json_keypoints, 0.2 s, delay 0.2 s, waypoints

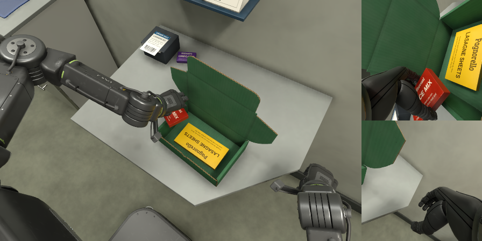R 539 -298 118, 6 0 -100, 100 -3 6, 35, tips 12 16 105, 17 63 105, 3 63 105, -10 64 102, -23 65 91. L 511 125 114, 15 34 -93, -91 42 0, 67, tips 12 1 105, 17 -81 107, 3 -76 105, -11 -76 102, -23 -78 91. Base. Camera 267 -164 751, 32 34 -89, 61 -79 -8
{"right": {"points": [532.6, -298.0, 237.5, 512.0, -296.8, 116.1, 566.6, -298.7, 119.2], "thumb": [12.4, 15.8, 104.6], "index": [17.4, 63.3, 105.1], "middle": [3.0, 62.8, 105.0], "ring": [-10.3, 63.5, 102.3], "little": [-23.2, 65.4, 91.3]}, "left": {"points": [492.9, 84.7, 225.2, 471.7, 143.0, 113.7, 550.7, 106.8, 113.6], "thumb": [12.0, 0.7, 105.2], "index": [17.2, -81.1, 106.6], "middle": [3.0, -76.4, 105.1], "ring": [-10.7, -76.3, 102.2], "little": [-22.9, -77.8, 90.7]}, "base": [0.0, 0.0, 0.000]}

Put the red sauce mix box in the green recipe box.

{"right": {"points": [533.2, -298.4, 237.2, 512.3, -297.1, 116.0, 566.4, -298.8, 118.8], "thumb": [12.5, 16.8, 104.6], "middle": [3.0, 62.5, 105.0], "ring": [-10.2, 63.0, 102.3], "little": [-23.1, 65.5, 91.3]}, "left": {"points": [500.2, -33.0, 225.0, 467.8, 14.9, 113.8, 539.7, 8.7, 113.6], "thumb": [11.4, -18.1, 105.9], "index": [17.2, -77.2, 107.6], "middle": [3.3, -68.8, 104.4], "ring": [-10.5, -72.8, 102.3], "little": [-22.9, -78.8, 90.5]}}
